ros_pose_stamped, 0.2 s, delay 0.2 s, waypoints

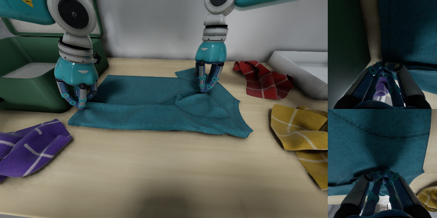R 452 -184 836, -25 5 -97, -82 -54 18, 0, tips 0 -5 123, 7 0 125, 0 8 126, -6 0 128. L 437 191 829, -11 36 -93, 52 -77 -36, 0, tips 0 8 124, 4 0 126, 0 -5 124, -8 0 127. Base. Head -8 45. Camera 157 -11 1053, 70 -10 -71, -14 -99 0
right_pose: {position: {x: 0.4519, y: -0.1838, z: 0.8361}, orientation: {x: 0.868, y: -0.479, z: -0.122, w: 0.037}}
right_gripper: {position: 0.0000}
right_thumb: {thumb_x: 0.0000, thumb_y: -0.0054, thumb_z: 0.1235}
right_index: {index_x: 0.0069, index_y: 0.0000, index_z: 0.1249}
right_middle: {middle_x: 0.0000, middle_y: 0.0076, middle_z: 0.1259}
right_ring: {ring_x: -0.0055, ring_y: 0.0000, ring_z: 0.1276}
left_pose: {position: {x: 0.4372, y: 0.1906, z: 0.8288}, orientation: {x: -0.942, y: -0.276, z: 0.002, w: 0.191}}
left_gripper: {position: 0.0000}
left_thumb: {thumb_x: 0.0000, thumb_y: 0.0076, thumb_z: 0.1235}
left_index: {index_x: 0.0042, index_y: 0.0000, index_z: 0.1259}
left_middle: {middle_x: 0.0000, middle_y: -0.0049, middle_z: 0.1241}
left_ring: {ring_x: -0.0085, ring_y: 0.0000, ring_z: 0.1272}
base: {forward: 0.0000, left: 0.0000, turn_left: 0.000}
head: {pan: -0.141, tilt: 0.786}

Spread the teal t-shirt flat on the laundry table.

right_pose: {position: {x: 0.4539, y: -0.1835, z: 0.8302}, orientation: {x: 0.869, y: -0.479, z: -0.122, w: 0.037}}
right_thumb: {thumb_x: 0.0000, thumb_y: 0.0235, thumb_z: 0.0997}
right_index: {index_x: -0.0326, index_y: 0.0000, index_z: 0.0852}
right_middle: {middle_x: 0.0000, middle_y: -0.0320, middle_z: 0.0857}
right_ring: {ring_x: 0.0422, ring_y: 0.0000, ring_z: 0.0836}
left_pose: {position: {x: 0.4387, y: 0.1909, z: 0.8267}, orientation: {x: -0.942, y: -0.277, z: -0.002, w: 0.189}}
left_thumb: {thumb_x: 0.0000, thumb_y: -0.0216, thumb_z: 0.1000}
left_index: {index_x: -0.0375, index_y: 0.0000, index_z: 0.0842}
left_middle: {middle_x: 0.0000, middle_y: 0.0323, middle_z: 0.0853}
left_ring: {ring_x: 0.0377, ring_y: 0.0000, ring_z: 0.0840}
base: {forward: 0.0007, left: 0.0000, turn_left: 0.000}
head: {pan: -0.146, tilt: 0.785}
